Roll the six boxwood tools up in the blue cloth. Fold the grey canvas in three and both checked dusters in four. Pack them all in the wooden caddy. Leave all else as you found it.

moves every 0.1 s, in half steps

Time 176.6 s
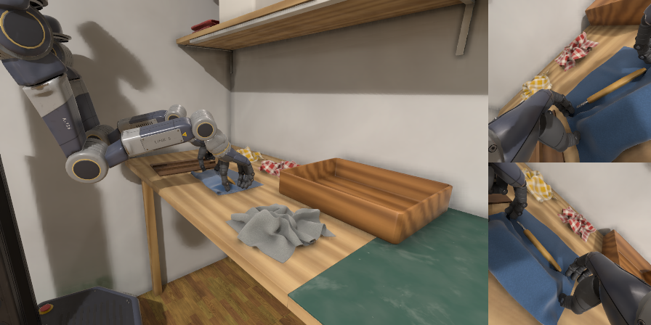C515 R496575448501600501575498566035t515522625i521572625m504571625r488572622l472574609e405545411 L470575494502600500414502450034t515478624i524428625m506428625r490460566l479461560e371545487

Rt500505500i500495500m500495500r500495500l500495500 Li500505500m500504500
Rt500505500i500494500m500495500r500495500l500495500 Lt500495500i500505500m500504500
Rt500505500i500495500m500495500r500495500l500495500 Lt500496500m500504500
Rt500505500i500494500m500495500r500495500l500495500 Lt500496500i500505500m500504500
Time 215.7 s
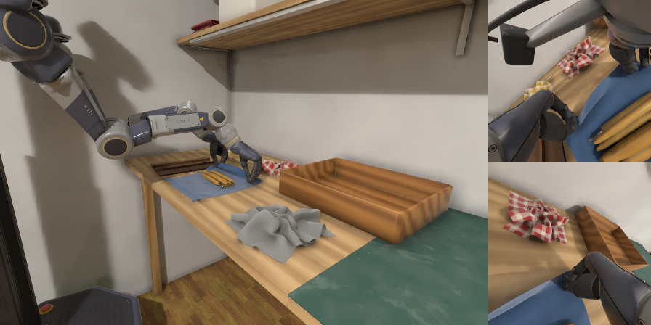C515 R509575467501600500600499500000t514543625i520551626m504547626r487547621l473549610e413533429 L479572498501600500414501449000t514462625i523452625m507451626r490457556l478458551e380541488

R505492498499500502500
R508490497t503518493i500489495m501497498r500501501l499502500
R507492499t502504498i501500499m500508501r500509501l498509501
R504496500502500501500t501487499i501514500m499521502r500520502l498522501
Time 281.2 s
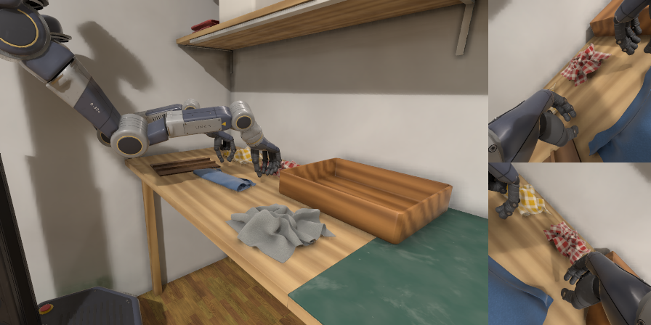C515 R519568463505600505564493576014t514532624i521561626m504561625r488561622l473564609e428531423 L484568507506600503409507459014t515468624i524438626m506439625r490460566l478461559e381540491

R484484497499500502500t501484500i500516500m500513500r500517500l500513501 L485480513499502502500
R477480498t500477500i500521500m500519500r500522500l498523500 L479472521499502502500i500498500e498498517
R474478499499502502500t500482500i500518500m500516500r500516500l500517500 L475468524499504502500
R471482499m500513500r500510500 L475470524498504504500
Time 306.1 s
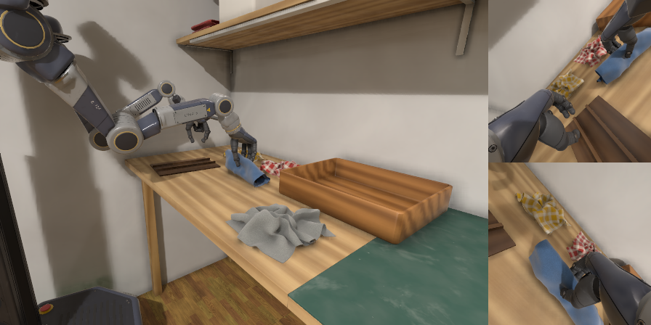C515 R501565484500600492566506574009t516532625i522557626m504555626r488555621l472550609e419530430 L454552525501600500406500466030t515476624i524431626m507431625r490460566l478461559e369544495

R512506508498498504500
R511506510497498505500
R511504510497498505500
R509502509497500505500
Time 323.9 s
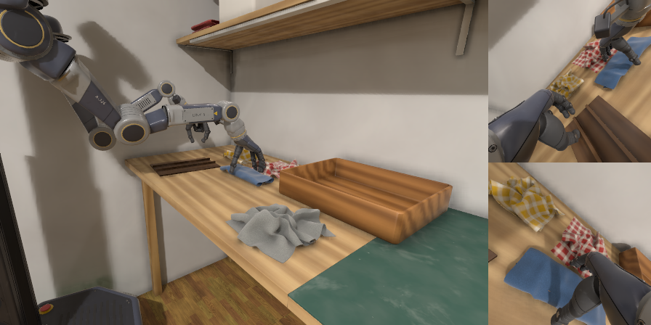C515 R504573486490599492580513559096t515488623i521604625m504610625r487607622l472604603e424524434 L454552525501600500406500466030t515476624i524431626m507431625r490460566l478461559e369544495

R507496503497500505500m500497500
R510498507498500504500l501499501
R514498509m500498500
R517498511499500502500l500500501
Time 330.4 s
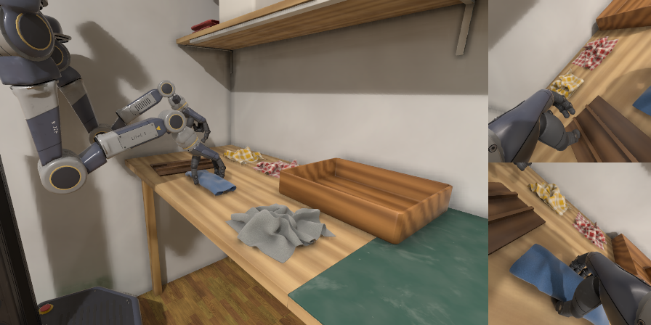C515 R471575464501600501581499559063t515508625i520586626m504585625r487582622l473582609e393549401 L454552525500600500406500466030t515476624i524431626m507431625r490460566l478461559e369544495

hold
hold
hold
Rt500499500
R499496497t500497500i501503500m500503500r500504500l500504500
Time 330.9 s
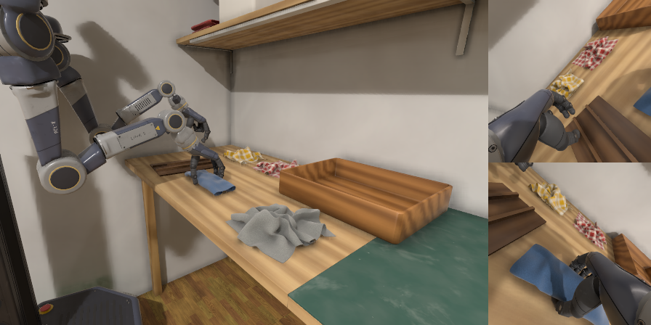C515 R471575464501600500581499559063t515508625i520586626m504585625r487581622l473582609e393549400 L454552525500600500406500466030t515476624i524431626m507431625r490460566l478461559e369544495

Rt500494500i501506500m500506500r500509500l500509499
R498494499t500493500i500507500m500508500r500512500l500509499
R498492499
R498492499499500502500l500503499e498496517
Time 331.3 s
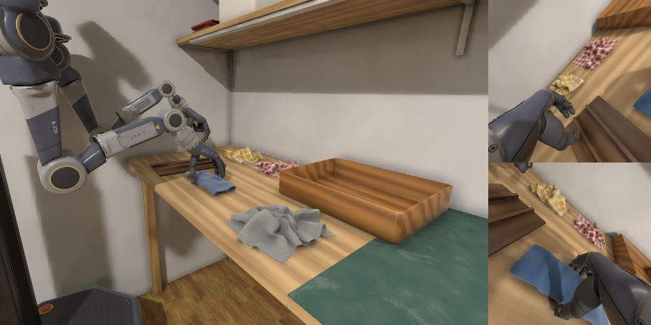C515 R470574464501600500581499559077t515501625i521593626m504592625r487593622l472592608e393549401 L454552525500600500406500466030t515476624i524431626m507431625r490460566l478461559e369544495

R498488499498500504500l500503499
R498482499498500504500
R497476496496500503500
R495474497496500505500
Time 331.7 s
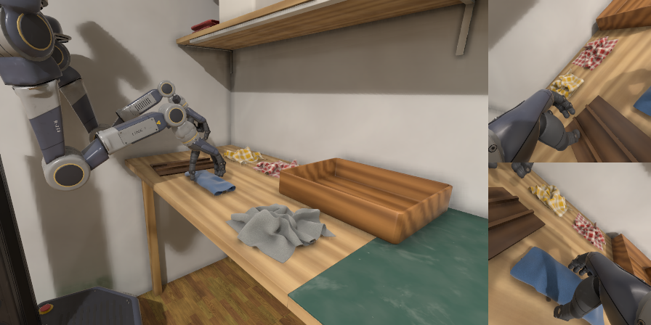C515 R470570464498600499581502559079t515500625i521593626m504593625r487594622l472595607e394548405 L454552525500600500406500466030t515476624i524431626m507431625r490460566l478461559e369544495

R493478497497500507500
R493484497497500507500t500503500i500497500m500496500r500497500l500496501
R493490497496500505500t500511500i500489500m500488500r500489500l500489502
R491494496496500505500m500488500r500489500
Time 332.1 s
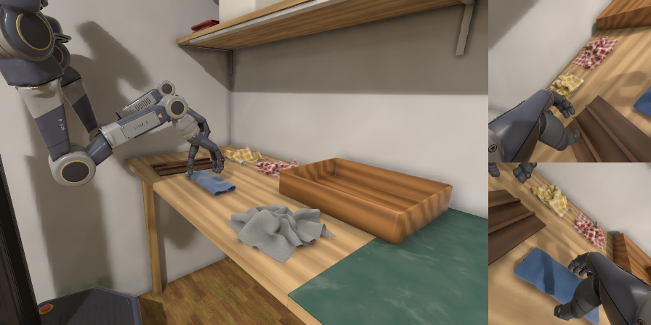C515 R469567464494600496581507559075t515501625i521592626m504591625r487592622l473592608e395547409 L454552525500600500406500466030t515476624i524431626m507431625r490460566l478461559e369544495

R492496494496500505500t500510500i500490500m500488500r500489500l500486501
R492498494496500505500t500510500i500489500m500488500r500488500l500487500
R490498493497500507500t500510500i500489500m500489500r500488500l500489500
R488498492497500507500t500509500i500493500m500495500r500494500l500495500
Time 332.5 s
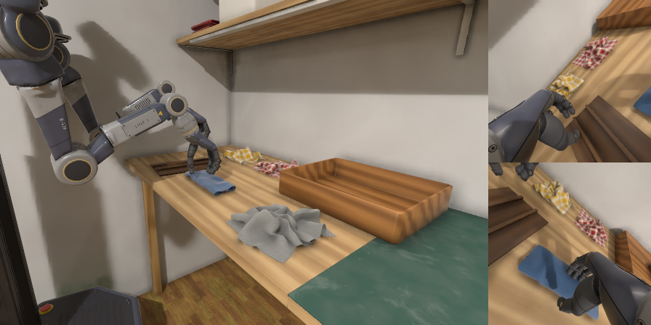C515 R467566462489599492580513558043t515517625i521575626m504573625r487574622l472574609e395546410 L454552525500600500406500466030t515476624i524431626m507431625r490460566l478461559e369544495

R489498490496500505500t500504500i500494500m500496500r500495500
R489498490496500505500t500503499i500496499
R490498493495500506500t500503500i500497500
R490498493497500507500t500504499i500497499
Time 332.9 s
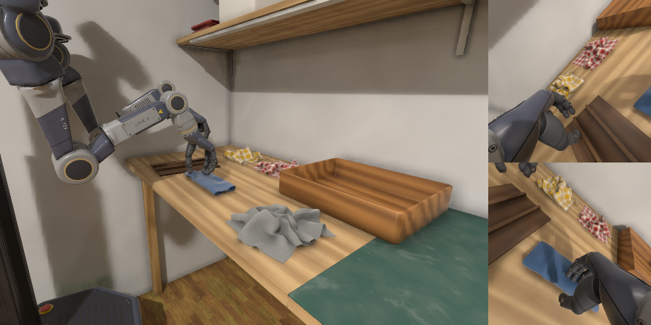C515 R464566461485598489580518558032t515522624i521569625m504569625r487570622l473572609e396546411 L454552525500600500406500466030t515476624i524431626m507431625r490460566l478461559e369544495

R490498493497500505500t501510498i500495499m500498499
R493498492496500505500t500501500i500501500m500501500
R494498495m500501500
R495500496498500504500
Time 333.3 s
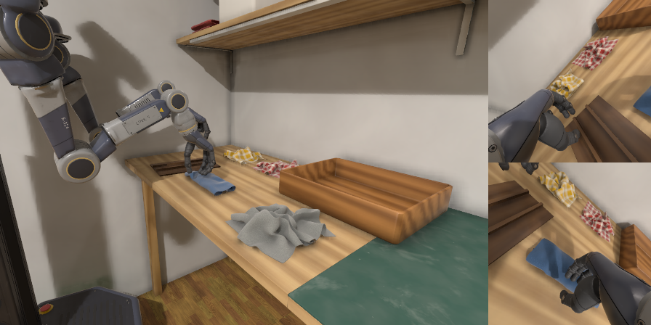C515 R463566459482597487579523557028t515526624i521568625m504569625r487570622l473572609e396546412 L454552525500600500406500466030t515476624i524431626m507431625r490460566l478461559e369544495

R495504496498500504500
R497506496498500504500
R497508496496500503500
R496510498496500503500
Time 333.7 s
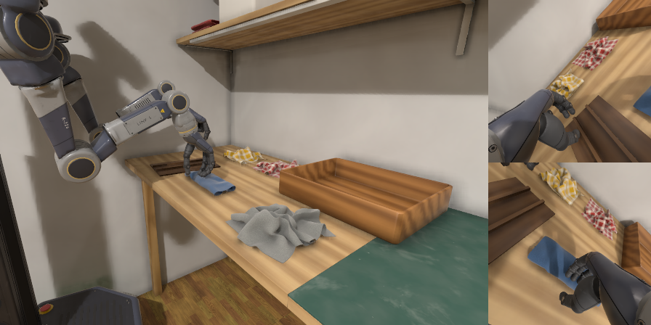C515 R462567459479597485578526557030t515525624i521570625m504570625r487570622l473572609e396545412 L454552525500600500406500466030t515476624i524431626m507431625r490460566l478461559e369544495

R498512499
R499510497499500502500
hold
Rm500501501
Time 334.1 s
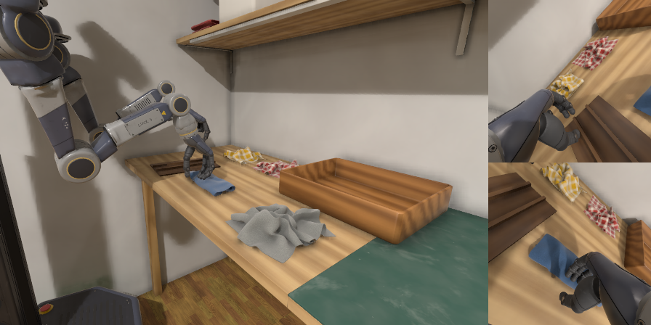C515 R462569459478596484578528557029t515525624i521569625m504568625r487570622l473572609e396546412 L454552525501600500406500466030t515476624i524431626m507431625r490460566l478461559e369544495

hold
Ri501500500m500502501
hold
R500500500
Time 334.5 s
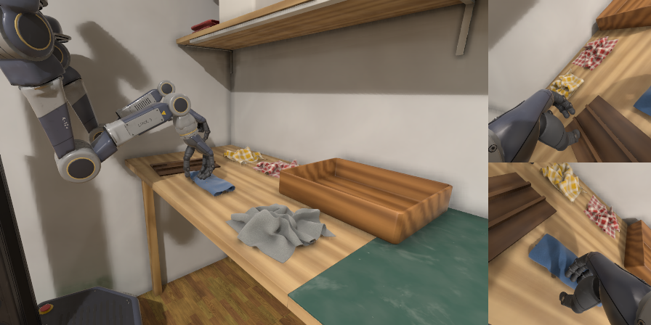C515 R462569459478596484578527557029t515524624i521569625m504568625r487570622l473572609e396546412 L454552525500600500406500466030t515476624i524431626m507431625r490460566l478461559e369544495

R502502501501500498500m500503501
R505502503
R506502505503500499500i499500500
R508504506504500497500m499504501
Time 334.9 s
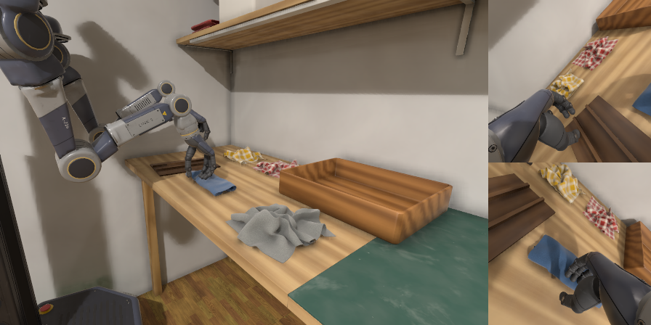C515 R463569459479597485578526557029t515524624i521569625m504568625r487570622l473572609e397545412 L454552525501600500406500466030t515476624i524431626m507431625r490460566l478461559e369544495

R508504506m499504502
R508502506501500498500i500501500m499505502
R510502507501500498500
R514504509501500498500m500506502
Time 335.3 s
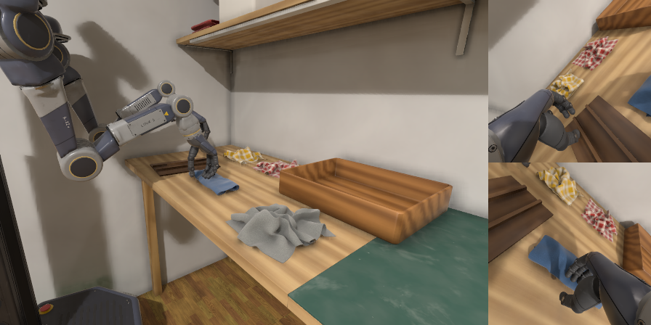C515 R466569462481597486579524557029t515524624i521569625m503568625r487570622l473572609e397545413 L454552525501600500406500466030t515476624i524431626m507431625r490460566l478461559e369544495

R514504509503500499500
R515504510
R515504510501500498500m500507502
R514504511
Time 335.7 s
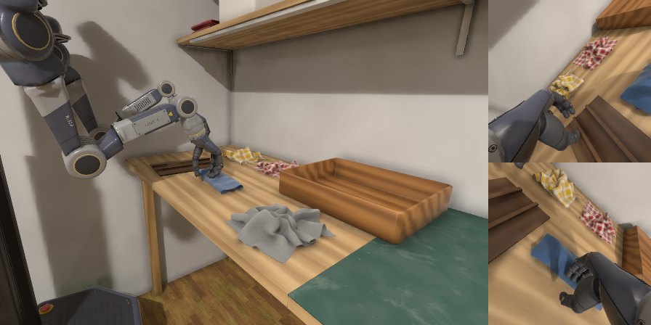C515 R469570464482598487579522557030t515524624i521569625m504569625r487570622l473572609e399544416 L454552525501600500406500466030t515476624i524431626m507431625r490460566l478461559e369544495

R514502511
R515502510503500499500m500506501
R514500509
R512500508m501502500 L499498497
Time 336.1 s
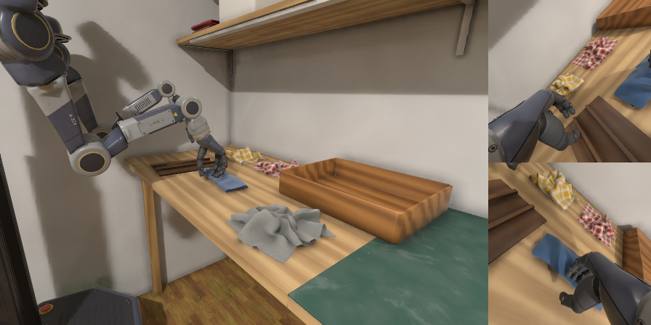C515 R472570466483598488579521557032t515524624i521569625m504573626r487570622l473572609e401543418 L454552525501600500406500466030t515476624i524431626m507431625r490460566l478461559e369544495

R510500507
R506500505m501500500
hold
Rm500499500
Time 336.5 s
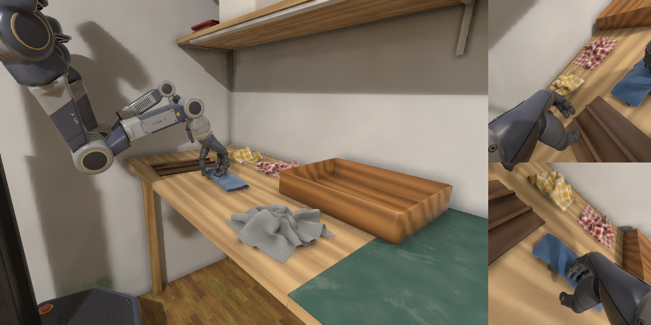C515 R474570468483598488579521557031t515524624i521569625m505572626r487570622l473572609e402542419 L454552525500600500406500466030t515476624i524431626m507431625r490460566l478461559e369544495

Rm499499500
hold
Rm499499500
hold
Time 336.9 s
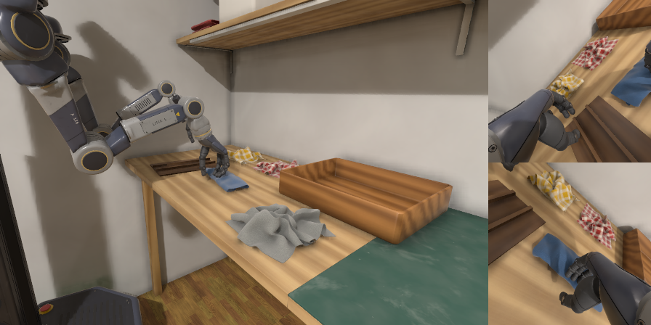C515 R474570468483598488579521557031t515524624i521569625m504570626r487570622l473572609e402542419 L454552525500600500406500466030t515476624i524431626m507431625r490460566l478461559e369544495

Rm500499500
hold
hold
hold
hold
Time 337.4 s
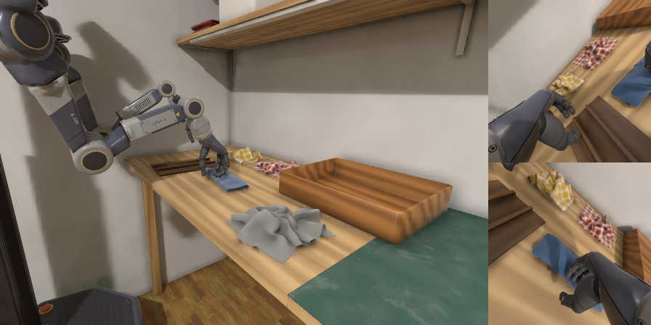C515 R474570468483598488579521557030t515524624i521569625m504569626r487570622l473572609e402542419 L454552525500600500406500466030t515476624i524431626m507431625r490460566l478461559e369544495

R495500496501498498500
R493500492501496498500
R491498491500494500500
R488498492500494500500
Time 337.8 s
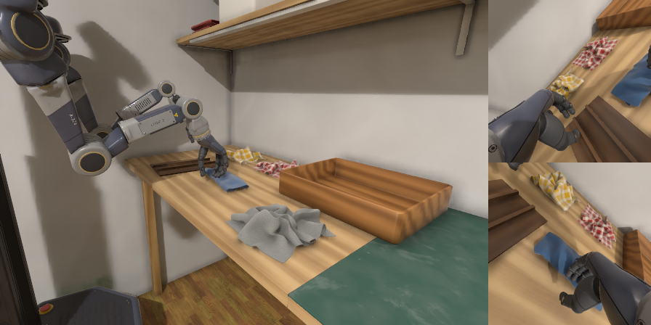C515 R473570466484598488578520560030t515524624i521569625m504570626r487570622l473572609e401543418 L454552525500600500406500466030t515476624i524431626m507431625r490460566l478461559e369544495

R487500489500496500500
R486500489500496500500
R482500487500494500500
R480498486500494500500
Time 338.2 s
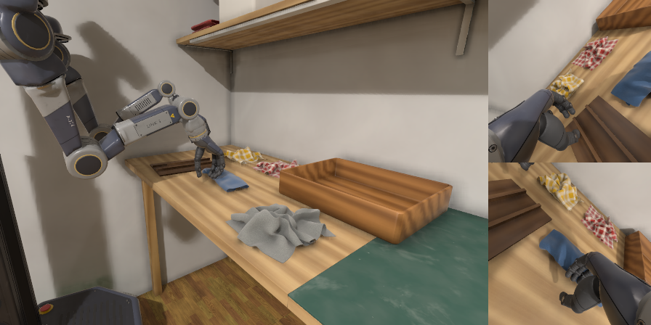C515 R470570464484598487575520562030t515524624i521569625m504570626r487570622l473572609e399544415 L454552525500600500406500466030t515476624i524431626m507431625r490460566l478461559e369544495

R480498486500494500500
R482498487
R483500485499496502500
R485500486499496502500
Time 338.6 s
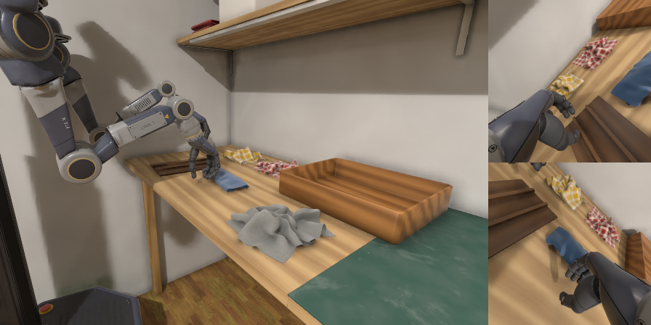C515 R466570461485598486573521565030t515524624i521569625m504570626r487570622l473572609e397546411 L454552525500600500406500466030t515476624i524431626m507431625r490460566l478461559e369544495

R487500489500496500500e492502494
R491498491e493500497
R495494491501498498500e497500496 L496500494
R497488492504496497500 L494502486
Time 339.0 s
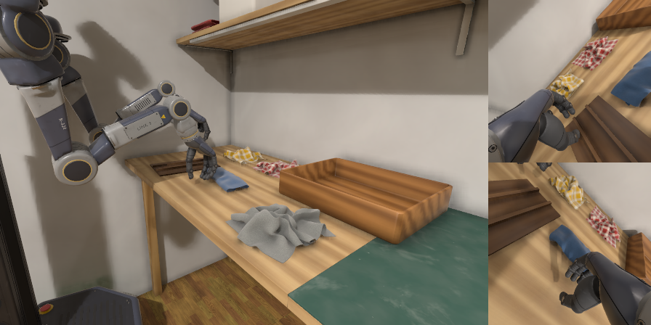C515 R464570459486598486572520567030t515524624i521569625m504570626r487570622l473572609e396546409 L454552524500600500406500466030t515476624i524431626m507431625r490460566l478461559e368544495

R497482492504498497500 L491504478
R498478490504498495500 L487506472502498501500
R500480491504498495500 L487508467
R501486489504500495500 L488510465500498500500
